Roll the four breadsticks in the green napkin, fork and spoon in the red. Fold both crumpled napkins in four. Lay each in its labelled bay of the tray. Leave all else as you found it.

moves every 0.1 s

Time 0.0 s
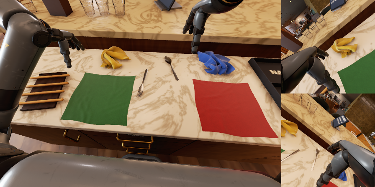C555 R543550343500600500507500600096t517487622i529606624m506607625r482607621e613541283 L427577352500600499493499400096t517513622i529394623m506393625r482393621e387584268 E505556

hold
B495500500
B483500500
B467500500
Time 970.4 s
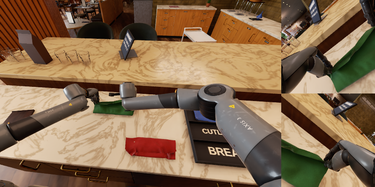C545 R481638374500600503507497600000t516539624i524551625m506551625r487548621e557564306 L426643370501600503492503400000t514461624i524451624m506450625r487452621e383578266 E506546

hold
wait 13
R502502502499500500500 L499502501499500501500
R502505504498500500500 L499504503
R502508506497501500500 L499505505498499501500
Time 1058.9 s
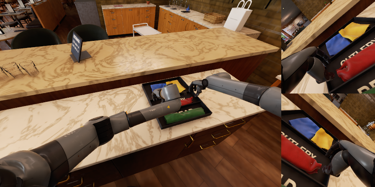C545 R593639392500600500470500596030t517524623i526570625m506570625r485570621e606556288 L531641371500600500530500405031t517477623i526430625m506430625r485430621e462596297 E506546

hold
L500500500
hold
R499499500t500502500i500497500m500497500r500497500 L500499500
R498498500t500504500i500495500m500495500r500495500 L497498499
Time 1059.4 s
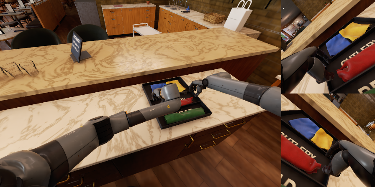C545 R593638392500600500470500596029t517524623i526569625m506570625r485569621e605556288 L531640371500600500530500405031t517477623i526430625m506430625r485430621e461596297 E506546

R497498500501500500500t500504500i500495500m500495500r500495500 L493495498
R494497500t500504500i500495500m500495500r500495500e500494501 L489493497500501500500
R492496500502501501500t500504500i500495500m500495500r500495500 L486491496500502500500
R491495501i500495500m500495500r500495500 L483489495501502500500
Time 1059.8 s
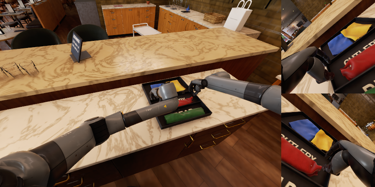C545 R591637393499600502471498596018t517529623i525563625m506563625r486563621e606554287 L527638369500600500528500404031t517477623i526430625m506430625r485430621e456598297 E506546

R490495501502501500500t500504500i499495500m500495500r500495500 L482488495501503500500
R490495502503501500500t500504500i499495500m500495500r500494500 L480490494500503501500e477503500
R490497501502501501500t500504500i499494500m500495500r500494500 L479491494500503501500
R488497502502501501500t500504500i499494500m500495500r501494500 L479492494500503500500
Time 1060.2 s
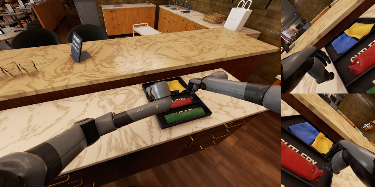C545 R586635393499600505472495596007t517533623i524557625m506557625r487556621e606553287 L518633367500600501524501403031t517477623i526430625m506430625r485430621e447599296 E506546

R488497502502502500500t500504500i499495500m500495500r500495500 L478492494500503500500
R487499501503502501500t500504500m500496500 L476493493501503500500
R487499502503501501500t500504500 L476494493501504501500
R487501502502501501500t500504500e498501501 L475495493500504501500
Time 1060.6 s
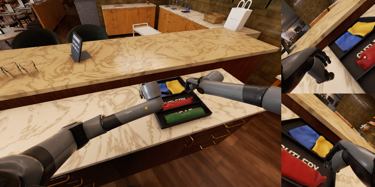C545 R581635394498600508475491596000t517538624i524552625m506552625r487551621e606553287 L508630364500600503519503402031t517477623i526430625m506430625r485430621e436602293 E506546

R486500503503501501500t500505500e498501502 L474496493500504500500
R485500503503502501500t500504498i500496498m500498499 L473496493501505500500
R484500502503502501500t501511496i499492497m500496498 L473496492501505500500e470499489
R485499503503502500500t501511496 L472495491501505500500e469497488
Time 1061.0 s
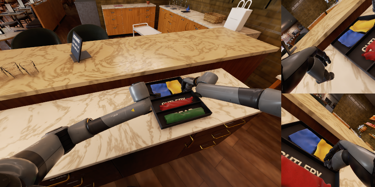C545 R575635396497599512477487597000t517541623i524551625m506550624r487551621e606555287 L497628361500600504512504401031t517477623i526430625m506430625r485430621e424602288 E506546

R485500503503502500500t501503499i500497499m500499500 L470496491501505501500e469497485
R484500504503501501500i500498499 L470497491501506501500e469497483
R483500504503501501500 L469497491501506500500e468495481
R483500504503502501500 L468497490501506500500e467493479
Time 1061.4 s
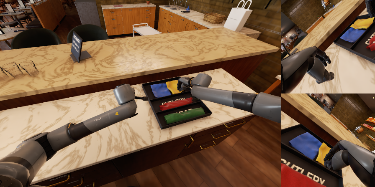C545 R568635397496599516480483596000t517540623i524552625m506550625r487551621e605559288 L484627357500600506503506400031t517477623i526430625m506430625r485430621e410601281 E506546

R482500504503502501500 L466497490501506500500
R482500504504502500500 L466498490501507500500
R481500504504502500500 L466498490502507500500
R482500504503502501500 L467499490502507500500
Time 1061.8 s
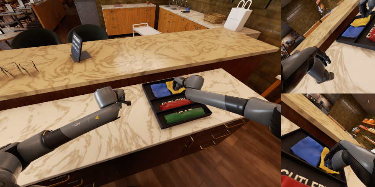C545 R560635399497598521483479596000t517540623i524552625m506550625r487551621e602566288 L469626352501600508493508401031t517477623i526430625m506430625r485430621e396596269 E506546

R484499504503502501500 L469499491501506500500
R487500503 L475500493501505500500
R491500503502501500500 L484500495501504500500
R496501502 L492500497
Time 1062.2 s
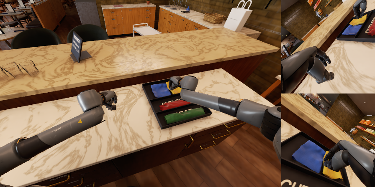C545 R554634401496597524485475596000t517540623i524552625m506550625r487551621e600569289 L459625349502599510486510402031t517477623i526430625m506430625r485430621e387590259 E506546

R499501500
L500500500
hold
Rt500502499
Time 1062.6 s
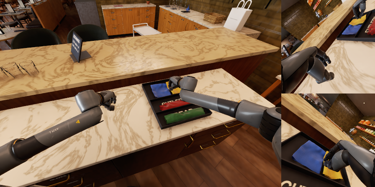C545 R554635401496597525485475596000t517540623i524552625m506550625r487551621e600570289 L458625349502599510485510402031t517477623i526430625m506430625r485430621e386589259 E506546

hold
R500499500e501499501 Le498499503
Rt501503499e502501501 L500499500e497502504
Re503503500 Le498506504
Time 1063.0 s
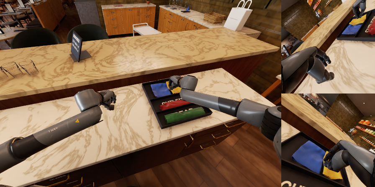C545 R554633401496597525485475596000t517540623i524551625m506550624r487551621e600568289 L458624349502599510485510402031t517477623i526430625m506430625r485430621e386588259 E506546

Re503504500 Le499508504
Re504505500 Le499509505
R500499500e504506500 Le498511505
Re504506500 Le498513506
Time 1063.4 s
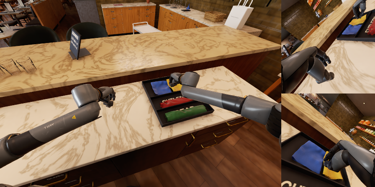C545 R554626401496597525485475596000t517540623i524552625m506550624r487551621e602564289 L458617349502599510485510402031t517477623i526430625m506430625r485430621e385586261 E506546

Re504507500 Le499513507
Re504508500 Le499513507
Re503508500 L500499500e499514507
Re503508500 Le499514507
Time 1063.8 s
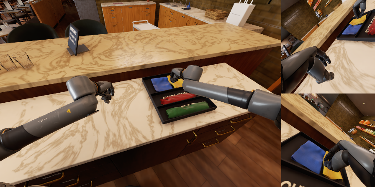C545 R554617401496597525485475596000t517540623i524552625m506550624r487551621e604558289 L458608349502599510485510402031t517477623i526430625m506430625r485430621e384582264 E506546

Re502508500 Le500514507
R501500500e502508500 Le500513507
Re502508500 Le500512507
Re501508500 L500500499e500512506
